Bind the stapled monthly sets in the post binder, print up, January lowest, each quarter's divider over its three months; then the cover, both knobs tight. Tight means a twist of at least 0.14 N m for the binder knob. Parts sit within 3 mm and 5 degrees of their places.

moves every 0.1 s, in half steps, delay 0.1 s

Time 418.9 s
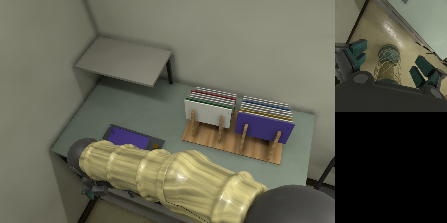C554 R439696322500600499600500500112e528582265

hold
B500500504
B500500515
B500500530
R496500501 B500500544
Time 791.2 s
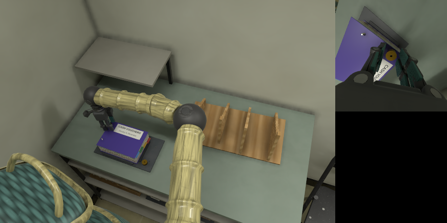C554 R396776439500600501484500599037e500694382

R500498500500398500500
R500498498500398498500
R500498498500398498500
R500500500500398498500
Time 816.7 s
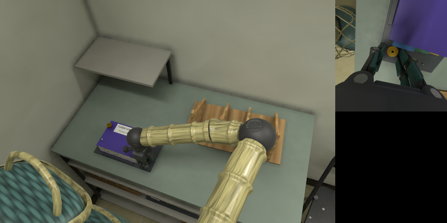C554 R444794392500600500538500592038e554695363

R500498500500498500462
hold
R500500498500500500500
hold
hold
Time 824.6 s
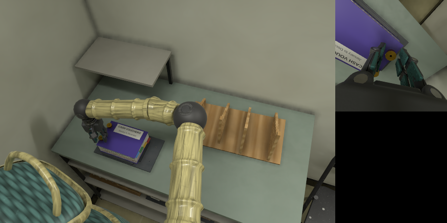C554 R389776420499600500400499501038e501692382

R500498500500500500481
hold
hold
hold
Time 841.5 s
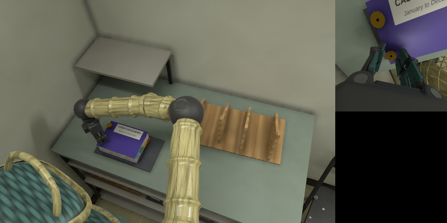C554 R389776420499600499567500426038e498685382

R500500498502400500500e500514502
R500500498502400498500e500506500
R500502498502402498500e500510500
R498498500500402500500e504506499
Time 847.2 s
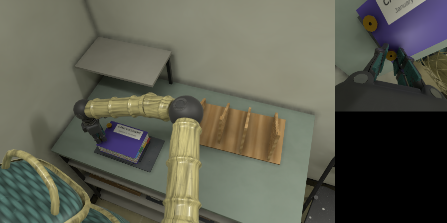C554 R389777420500600500533500405024e498683382

hold
hold
R500498500500498500514
hold
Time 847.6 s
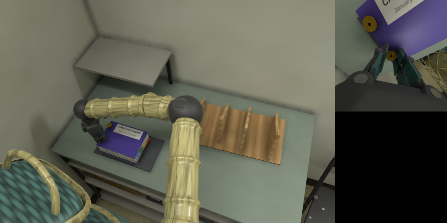C554 R389776420500600500533500406037e498683382

hold
hold
R500500500500494500500
R500500498500458500500e504504499
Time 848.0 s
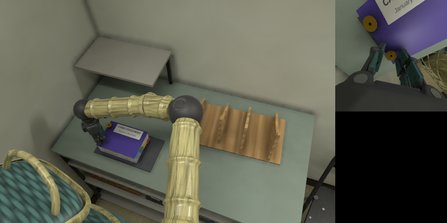C554 R389776420500600500535500406038e498683382

R500500498500420500500e506510499
R500500500500406500500e504514501
R500500502500402500500e500514502
R500500500502402500500e500508500
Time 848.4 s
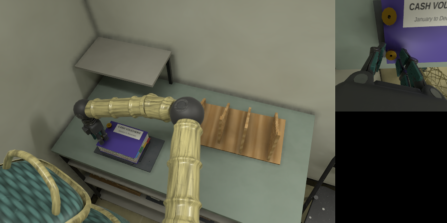C554 R389776420499600499586500448038e499686382

R500504498502400500500e504510499
R500496500502400498500e504506499
R500496502502402498500e502504500
R500504498500402500500e502508500
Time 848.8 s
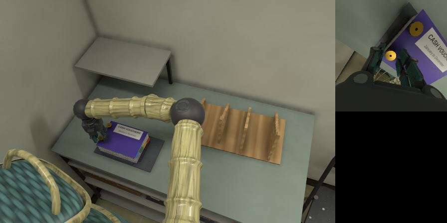C554 R389776420500600500598500521038e499688382

R500500500500402500500e502508502
R500498500502402500500e502506500
R500500500502402500500e500504502
R500502498500400498500e502510500
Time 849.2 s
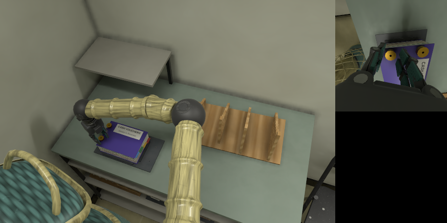C554 R389777420499600500557500582038e500689382

R500496502502400498500e502504500
R500504498502402500500
R500498500500402500500e504502499
R500500498500402498500e502508500
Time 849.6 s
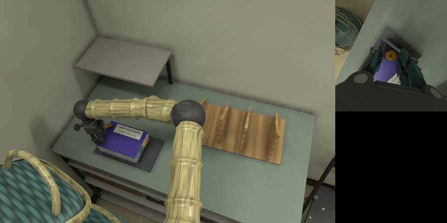C554 R389776420499600500475500597038e500690382

R500500500502402500500e502508502
R500498500502400500500e502506500
R500500500500400500500
R500500500500402500500e502500500
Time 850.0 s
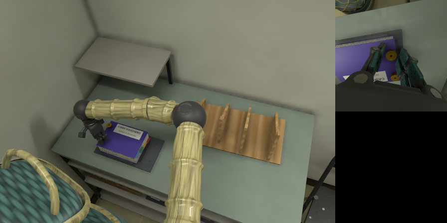C554 R389776420499600500415499553038e500691382

R500498500502410500500e502504502
R500500498502444500500
R500498500500480500500
hold
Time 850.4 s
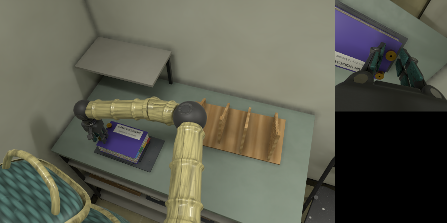C554 R389776420499600500402499521038e501691382

R500500500
R500500500500500500481
hold
hold
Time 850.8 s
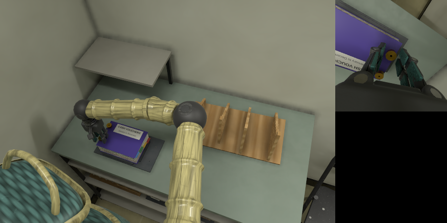C554 R389776420499600500402499521024e501691382

hold
R500500500500508500500
R500500500500544500494e502502500
R500500500500582500500e500502500
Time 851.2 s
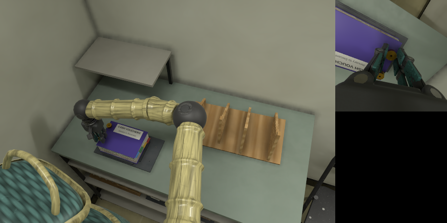C554 R389776420499600500406499535024e500691382

R500500500500598500500
R500500500498602500500e496496501
R500500500498602500500e498502500
R500500500500602500500e496500501
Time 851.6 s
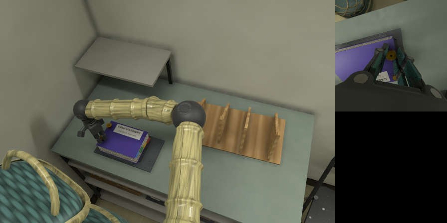C554 R389776420500600500457500590024e500691382

R500500500500602500500
R500500500500602502500e500494500
R500502500500602502500
R500502500498602502500e498496500
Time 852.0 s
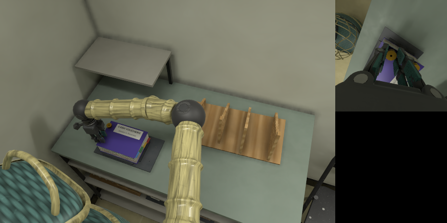C554 R389776420500600501533500595024e499689382

R500502500498602500500e498502500
R500502500498602500500e498502500
R500502500498602500500e496498501
R500500500498602500500
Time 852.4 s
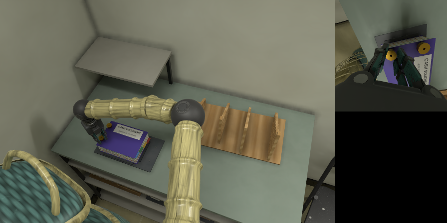C554 R389776420500600500590500544024e499688382

R500500500500602502500e500494500
R500500500500602502500
R500500500498602502500e500496500
R500500500498602500500e498498500
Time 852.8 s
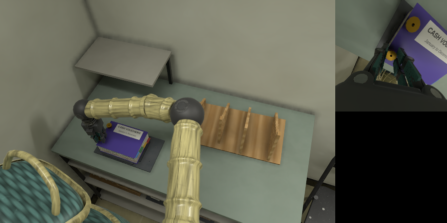C554 R389776420500600499595500469024e498686382

R500500500500602500500
R500500500500602500500e496492501
R500500500500594500500
R500500500500558502500
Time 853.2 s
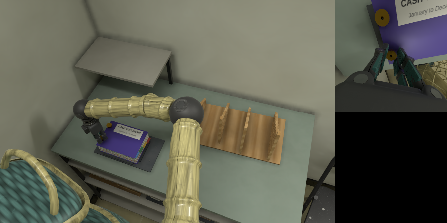C554 R389776420500600499543500410024e498684382

R500500500500520502500
hold
R500500500500500500500
R500500500500500500514
hold
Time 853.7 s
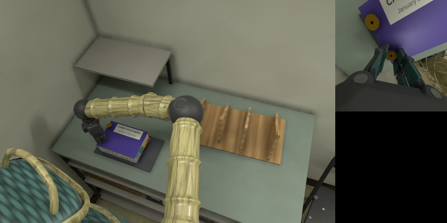C554 R389776420499600499540500408024e498683382

hold
hold
R500500500500494500500
R500500500500456500500e502502500
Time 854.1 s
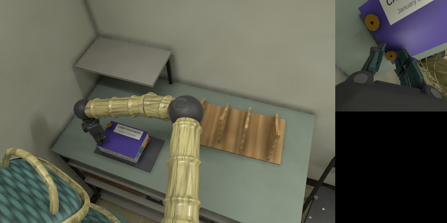C554 R389777420499600499541500409038e498684382

R500500498500418500500e504508499
R500500498502402498500e504510499
R500500500502398498500e502510500
R498500500500398500500e504508499
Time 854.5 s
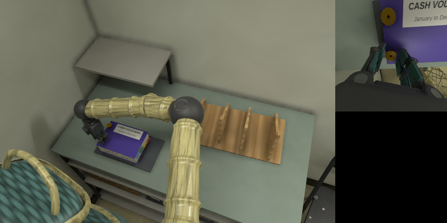C554 R389776420500600500585500448038e498685382

R500502500500398500500e502510502
R500498500502398500500e502508500
R500500500502398500500e502506500
R500502498500398498500e502512500
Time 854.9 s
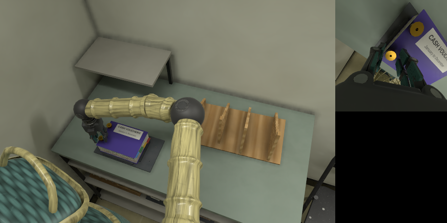C554 R389777420499600500597501523038e499688382

R500496502502398498500e504504499
R500500498502398500500e504502499
R500500498500398500500e504502499
R500500500500398500500e502504500
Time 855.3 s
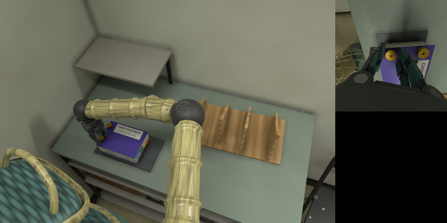C554 R389777420500600500553500585038e499689382

R500500502502398500500e502508502
R500502500502398498500e500510500
R500498500502398498500e498504500
R500500498500398500500
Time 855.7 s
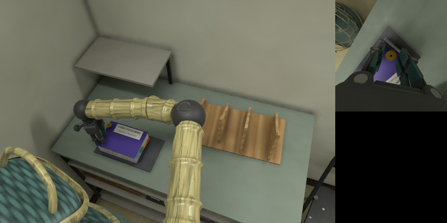C554 R389777420500600500478500598038e500690382

R500496500500398500500e502502502
R500496500502400500500e504506501
R500500500502398500500e504506499
R500500500500398500500e504504499
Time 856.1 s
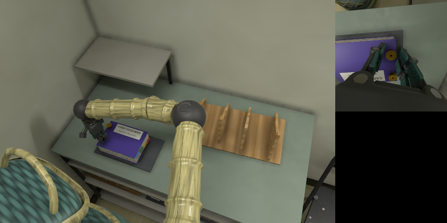C554 R389776420499600500416499554038e500691382

R500500500500398500500e502504500
R500500500502398500500e502506500
R500498500502398500500e502502500
R500500500502402498500e498502500
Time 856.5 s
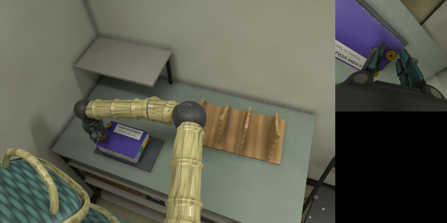C554 R389776420499600500402499479038e501691382

R500500500500434498500
R500500498500474500500
R500498500
hold
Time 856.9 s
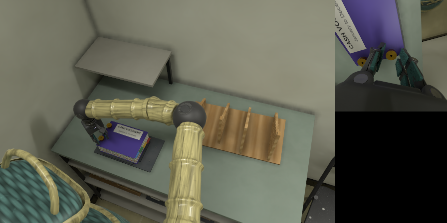C554 R389776420499600500418499443038e501691382

R500500500500500500481
hold
hold
hold
